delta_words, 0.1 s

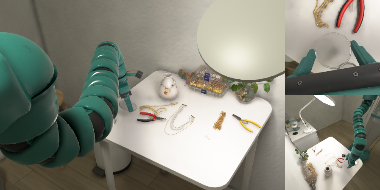R -112 764 1113, 17 98 5, 27 0 -96, 81. Camera 819, -3 54 84, 100 6 0

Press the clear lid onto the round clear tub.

R right 3 up 7 near 14 tipnear 2 cw 4 tipleft 9 close 2
